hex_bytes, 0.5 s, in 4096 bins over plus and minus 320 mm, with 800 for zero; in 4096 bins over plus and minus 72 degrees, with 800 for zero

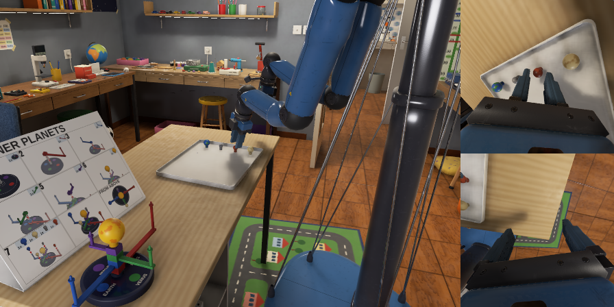R 148 395 1484, -13 99 11, -10 -12 99, 94. L 33 485 1310, -16 95 27, 49 31 -81, 30. Base. Camera 535, 1 38 93, 100 -2 0

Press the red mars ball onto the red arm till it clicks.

800800800800800800000800805896800800800E26800800800
